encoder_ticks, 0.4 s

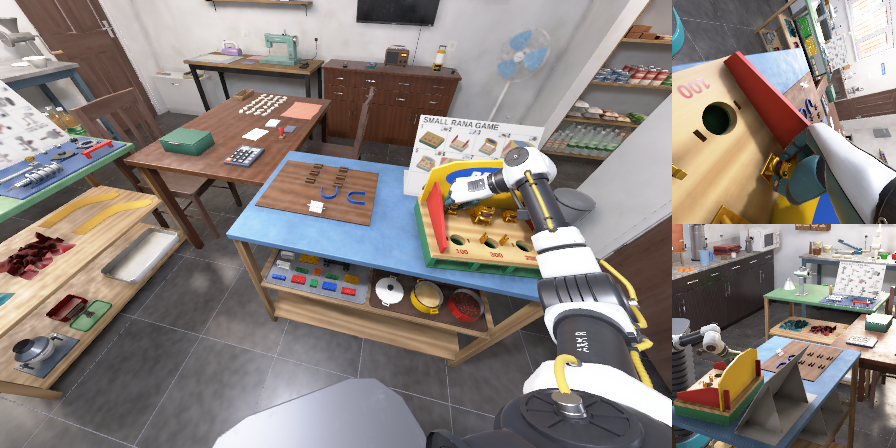R joints 35 59 74 84 -83 -88, 518 -560 904, 38 -20 -90, 38 93 -5, 9, tips 16 30 124, 16 63 125, 6 45 62, -10 43 56, -22 42 51. Torso joints 276. Base. Head -17 41. Camera 117 -31 1375, 66 -22 -72, -30 -95 2
2450,2725,2889,3007,1100,1048,9,16,30,124,16,63,125,6,45,62,-10,43,56,-22,42,51,276,0,0,2048,1851,2512

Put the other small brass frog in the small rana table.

2446,2720,2884,3004,1106,1040,0,16,46,119,18,47,120,6,46,62,-10,43,56,-21,42,50,276,0,0,2048,1851,2512
